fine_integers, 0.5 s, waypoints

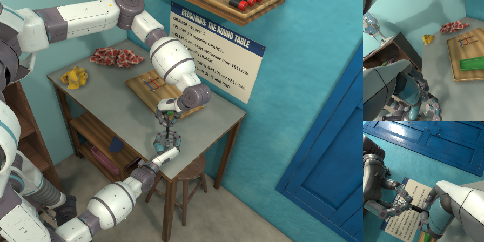R 570 192 105, 13 96 25, 99 -14 2, 0, tips 24 43 134, 27 68 136, 8 56 79. L 566 185 172, 0 0 -100, 82 -57 0, 1, tips 21 -45 153, 34 -67 155, 9 -67 154. Base. Camera 368 -681 1110, 20 67 -72, 98 -20 8
56987,19218,10496,-11041,-9822,-14478,0,2425,4254,13359,2722,6850,13582,844,5595,7883,56624,18493,17187,27847,14479,-39,101,2081,-4541,15299,3429,-6663,15509,903,-6702,15363,0,0,0

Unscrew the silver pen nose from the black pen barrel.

57016,19262,10532,-11045,-9824,-14474,4,2525,5346,12885,2921,5735,12826,844,5598,7875,56703,18899,17240,17861,25824,-33,0,2267,-5552,15060,3284,-6033,15312,900,-6515,15302,-5,6,1
